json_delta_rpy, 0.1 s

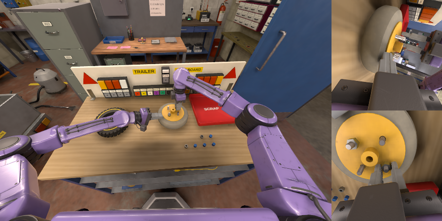R 603 -82 76, 1 -1 -100, 99 15 1, 22. L 538 27 67, 37 -85 -36, 14 -33 93, 0. Base. Head -1 48. Camera 127 -1 568, 67 -1 -74, -1 -100 0

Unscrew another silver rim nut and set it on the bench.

{"right": {"position": {"x": -2.0, "y": 0.6, "z": -0.3}, "rotation": {"roll": 0.4, "pitch": 0.3, "yaw": -12.5}}}
